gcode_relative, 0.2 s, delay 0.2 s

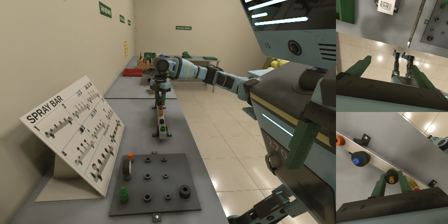R 466 -527 951, 0 0 -100, -72 69 0, 33. L 316 245 1147, 0 0 -100, 0 -100 0, 110. Base. Camera 521 351 1303, -11 -90 -42, -99 10 4

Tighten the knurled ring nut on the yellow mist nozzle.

T1 G91 G1 X0.0 Y0.0 Z0.0 A0.0 B0.1 C-0.2 S27.3
